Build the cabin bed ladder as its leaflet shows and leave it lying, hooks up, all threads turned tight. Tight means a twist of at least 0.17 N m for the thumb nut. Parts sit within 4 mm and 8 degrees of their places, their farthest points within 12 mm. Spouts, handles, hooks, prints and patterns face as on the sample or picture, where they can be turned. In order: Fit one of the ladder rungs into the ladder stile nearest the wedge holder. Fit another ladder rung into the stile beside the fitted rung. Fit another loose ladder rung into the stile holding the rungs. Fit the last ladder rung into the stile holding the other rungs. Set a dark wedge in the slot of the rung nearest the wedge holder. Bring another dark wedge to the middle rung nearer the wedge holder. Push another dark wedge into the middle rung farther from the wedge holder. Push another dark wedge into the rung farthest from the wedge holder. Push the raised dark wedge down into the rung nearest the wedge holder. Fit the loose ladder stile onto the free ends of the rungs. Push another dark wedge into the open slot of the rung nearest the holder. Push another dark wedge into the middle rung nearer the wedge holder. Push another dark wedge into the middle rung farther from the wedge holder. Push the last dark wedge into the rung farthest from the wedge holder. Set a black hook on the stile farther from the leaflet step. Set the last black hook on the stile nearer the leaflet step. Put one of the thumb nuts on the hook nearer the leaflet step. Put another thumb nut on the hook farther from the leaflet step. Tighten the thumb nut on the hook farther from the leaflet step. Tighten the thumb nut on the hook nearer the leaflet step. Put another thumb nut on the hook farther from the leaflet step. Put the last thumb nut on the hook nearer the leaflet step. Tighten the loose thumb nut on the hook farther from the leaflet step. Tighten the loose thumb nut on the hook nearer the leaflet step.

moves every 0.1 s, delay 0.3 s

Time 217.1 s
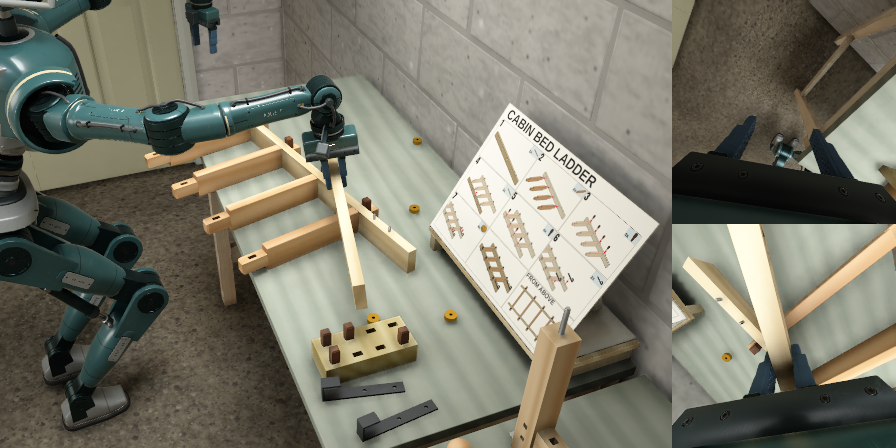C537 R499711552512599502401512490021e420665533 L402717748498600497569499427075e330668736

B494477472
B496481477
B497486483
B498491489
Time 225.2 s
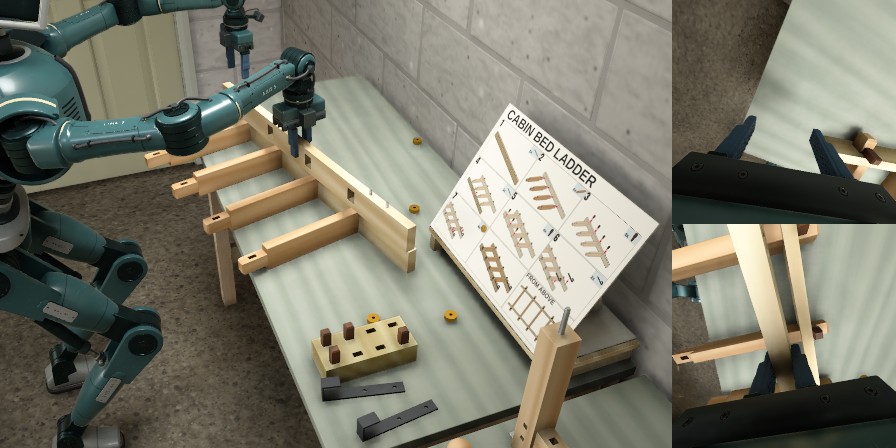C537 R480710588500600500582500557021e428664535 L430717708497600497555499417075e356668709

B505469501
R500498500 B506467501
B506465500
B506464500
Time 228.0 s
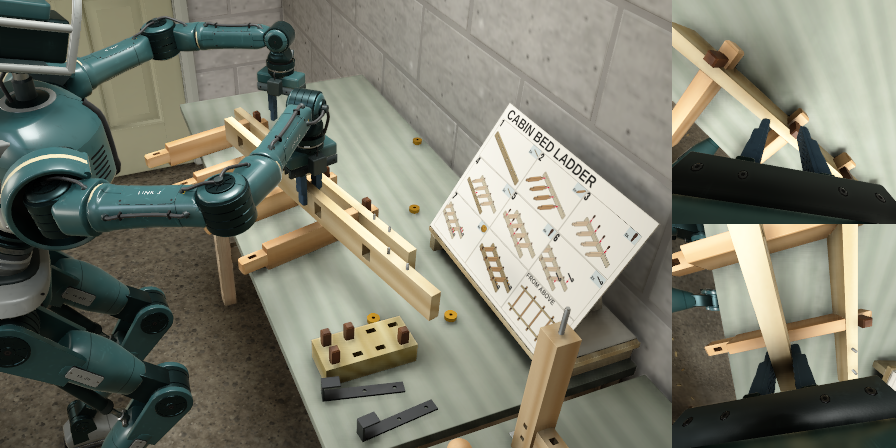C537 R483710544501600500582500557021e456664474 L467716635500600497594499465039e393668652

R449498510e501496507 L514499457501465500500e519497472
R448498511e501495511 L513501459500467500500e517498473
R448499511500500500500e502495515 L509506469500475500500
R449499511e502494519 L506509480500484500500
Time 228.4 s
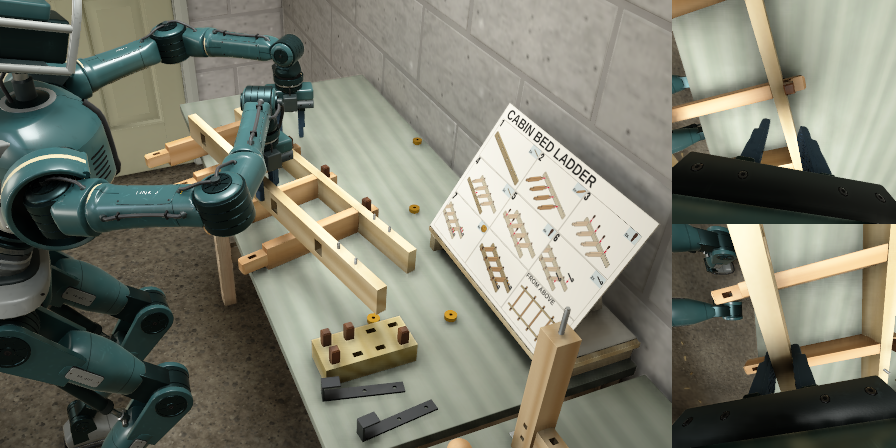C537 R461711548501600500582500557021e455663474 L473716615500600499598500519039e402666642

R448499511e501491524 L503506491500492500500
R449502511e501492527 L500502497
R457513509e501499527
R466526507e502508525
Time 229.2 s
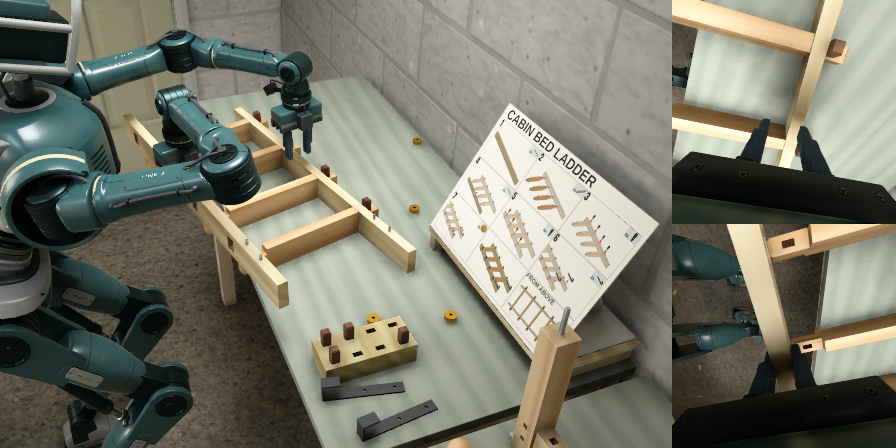C537 R419717556501600500583499556021e456660491 L477719600500600499583500556039e408667631

R500512499e501505500
hold
hold
hold
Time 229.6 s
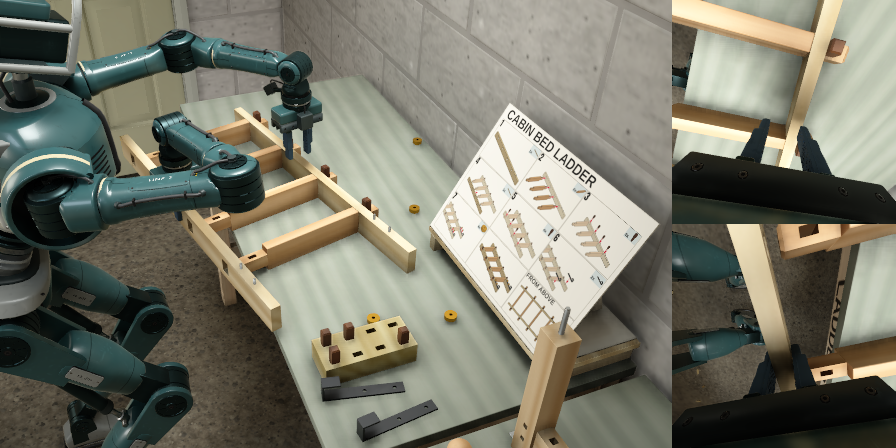C537 R416732557501600500582500557021e458668495 L477719600500600499583500556039e408666631

hold
R501501502 L505507503
R502504504 L510515505500499500500
R503506505 L512521505
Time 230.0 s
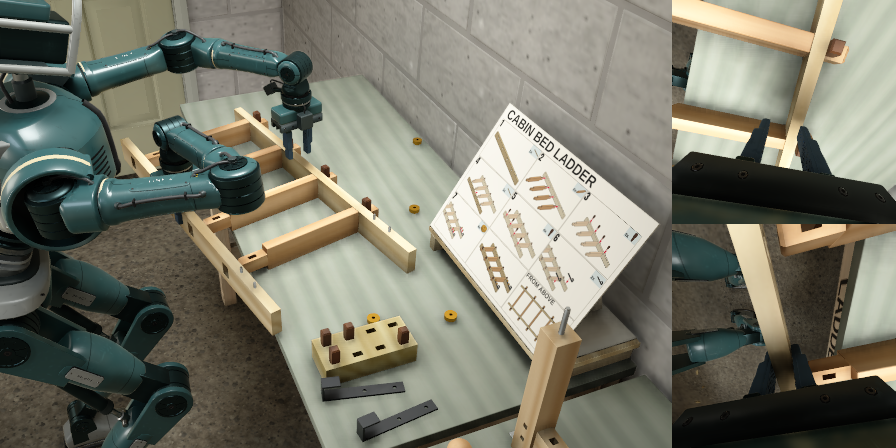C537 R417733557501600500582499557021e457669495 L477719600500600499583500556039e408667631

R502505505 L511522505
L507523503
R500499501 L503522502
L501519501
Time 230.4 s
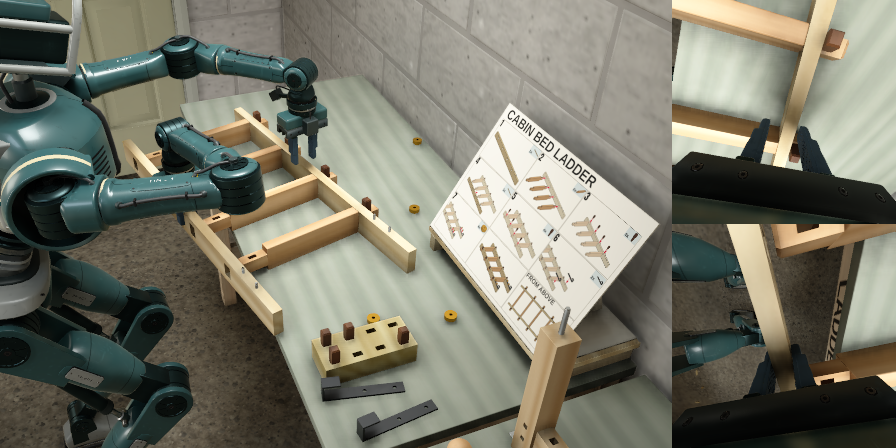C537 R417735558501600500582500557021e458670496 L481724602500600499582500557039e410670629

L500515500
L500509499
hold
hold
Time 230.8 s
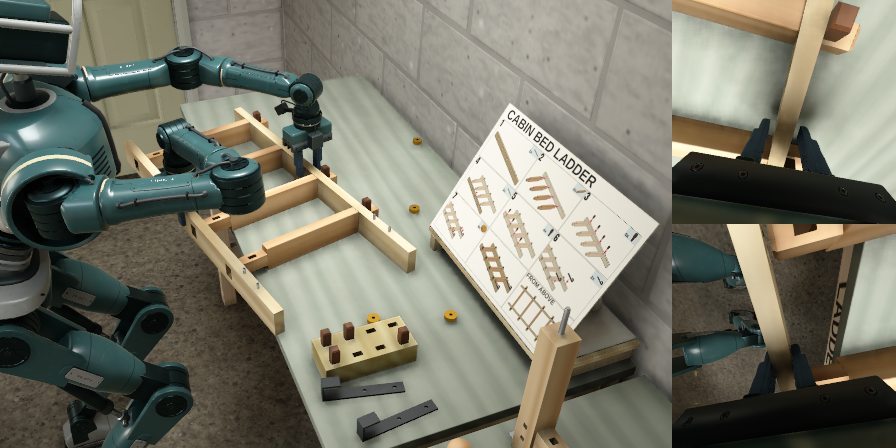C537 R418736559501600500582500557021e458670497 L483734603500600499582500557039e411675627

L500499500500500499461
hold
hold
hold
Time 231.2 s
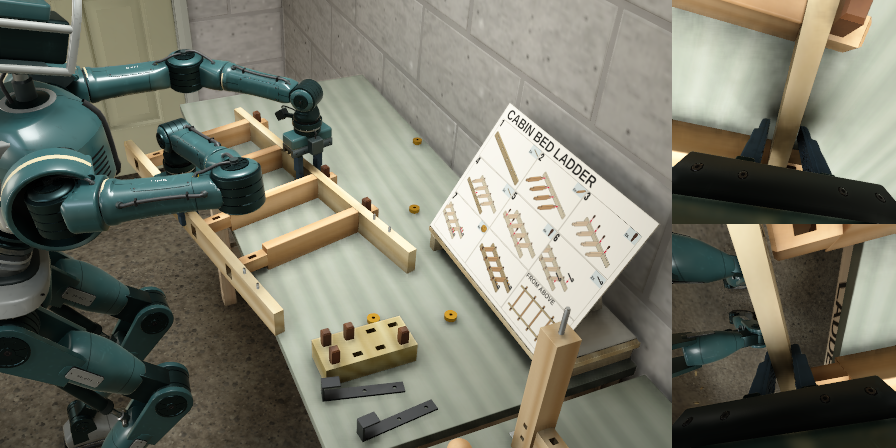C537 R418736559501600500582500557021e457670497 L483736603500600499582500557039e411677627

hold
hold
hold
hold
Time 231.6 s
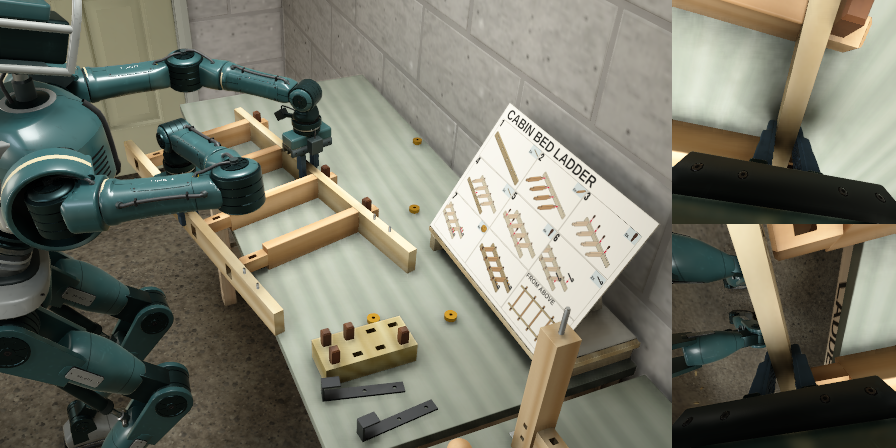C537 R418736559501600500582500557021e457670497 L483736603501600499582500557021e411677627

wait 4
R501499500
R501499500499499500500
R501499500
hold
hold
R505499503
R509499506
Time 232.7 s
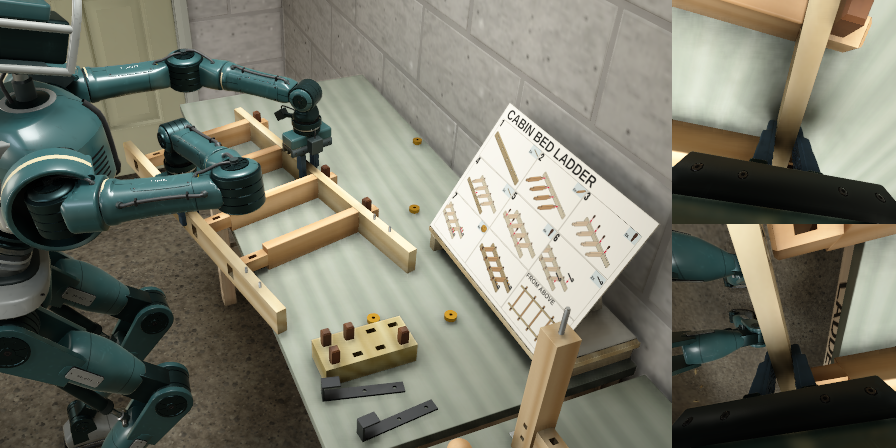C537 R418736559500600499582500558021e457670497 L483736603501600499582500557021e411677627

R510498507
R511498507
R508499505 L500500498
hold
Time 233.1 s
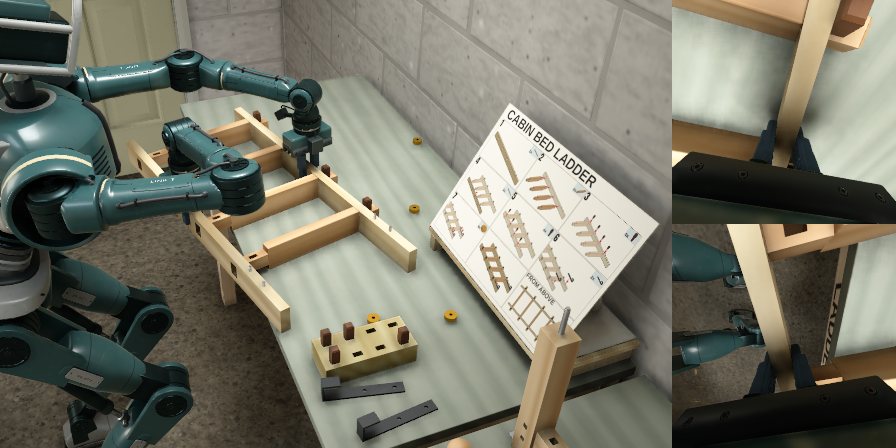C537 R420736560500600499582501557021e458671497 L483736603501600499582500557021e411677627

R502499501
hold
hold
R507499504500501499500
R513498508
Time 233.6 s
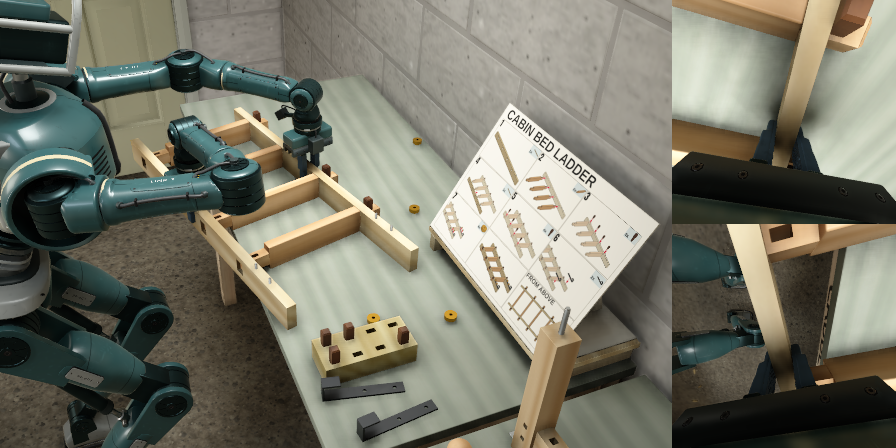C537 R422736562500600499582501558021e458671497 L483736603501600499582500557021e411677627

R516498510
R516498510
R516498511
R518497512
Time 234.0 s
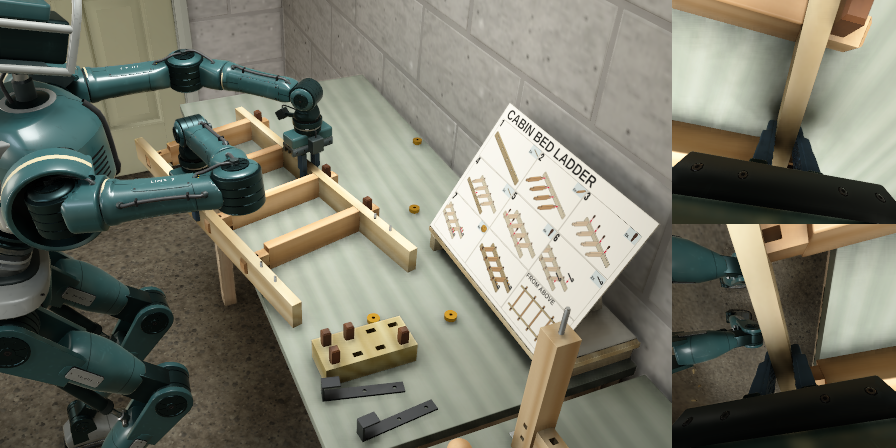C537 R425736564500600499581501558021e457671497 L483736604501600499583499556021e411677627

R518497512
R517497511
R510497507
hold
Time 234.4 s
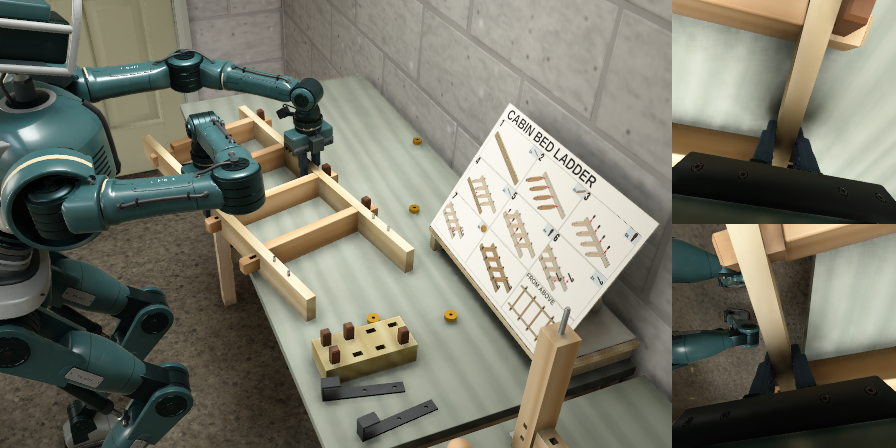C537 R431736567499600498581502558021e457671499 L484736604501600499583499555021e411677627

L495500492500501501500
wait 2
R504497502 L499500495
R502497500 L502500497
R501497500
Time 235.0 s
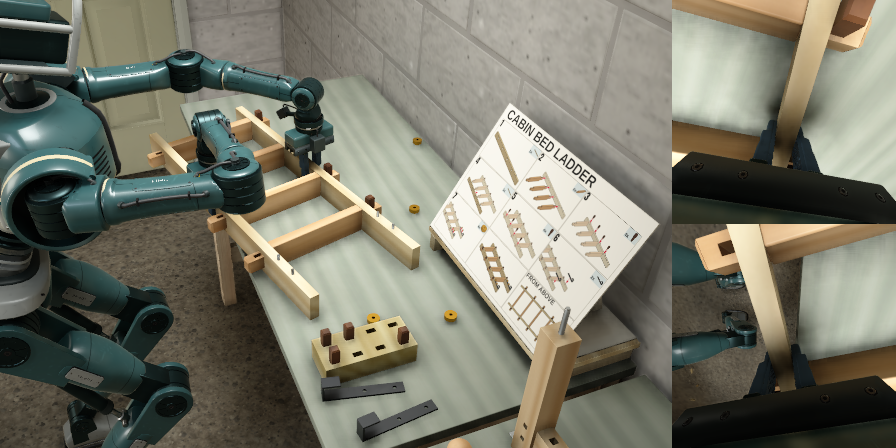C537 R433736569499600498582502558021e457672499 L484736605502600499582499557021e411677627

L500500500
hold
hold
R499494500 L500496500
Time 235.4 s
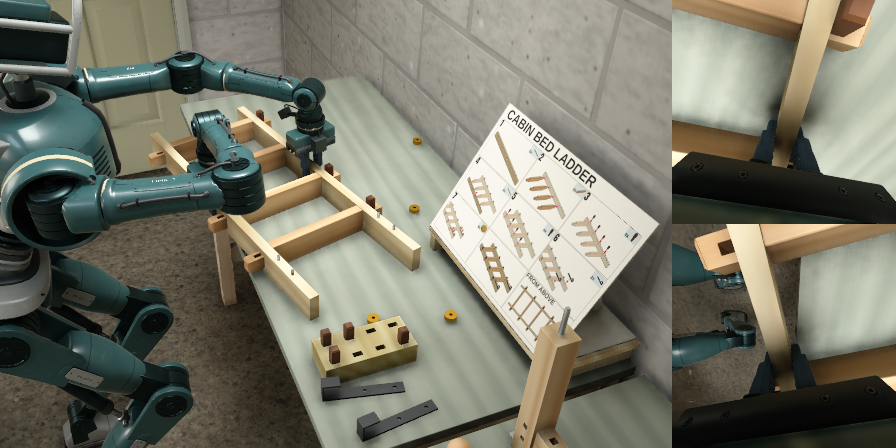C537 R433736568500600499582501557021e457672499 L485736604501600499582499557021e412677625

R499492500 L500492500
Re500494499
R499494500 L500493500
hold
hold
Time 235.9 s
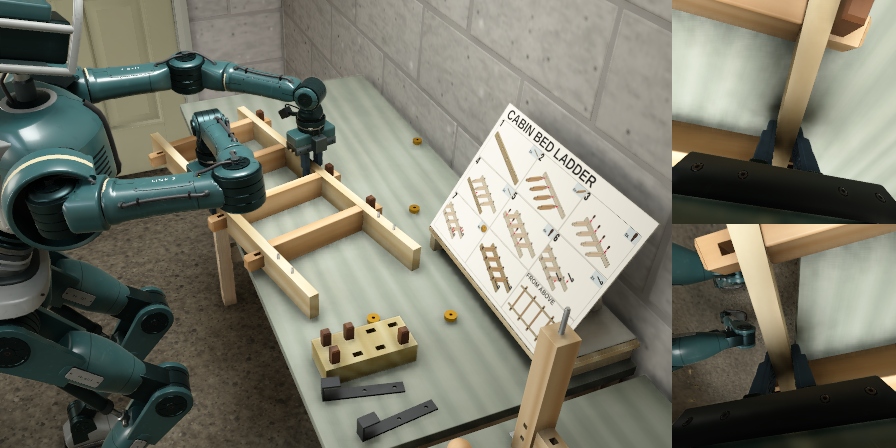C537 R433735569501600498582501557021e457671499 L485736604500600499582500557021e412677625

hold
B500500499
B502502496
B503505493
R500497500 B504507491
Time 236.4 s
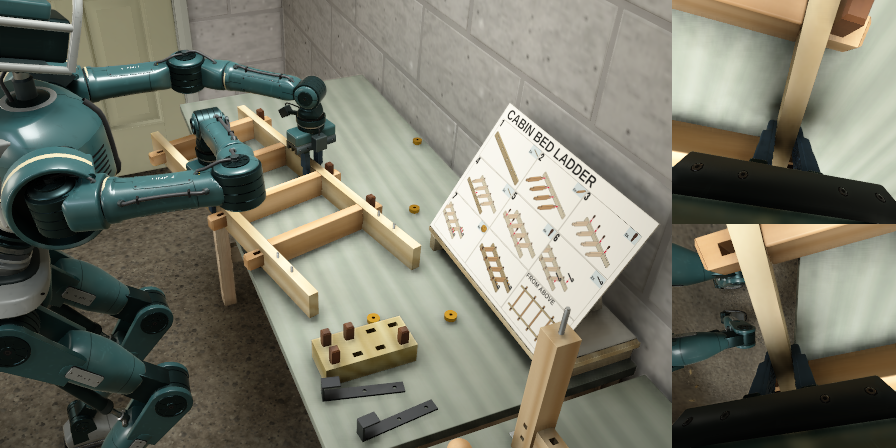C537 R433734569501600498582500557021e457670499 L485735604501600499582500557021e412676625

L499493500 B504507490
B504506491
B503504493
hold
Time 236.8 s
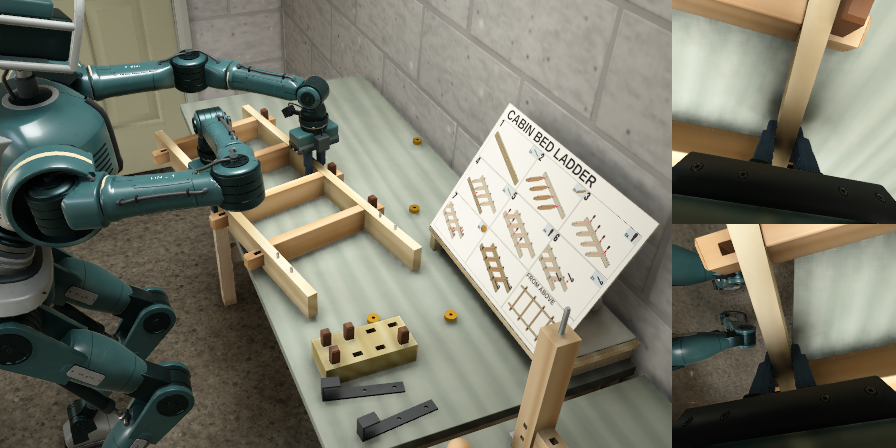C537 R434734569501600499583500555021e457670499 L487735604501600499584500555021e414676626

hold
hold
B500501499
hold
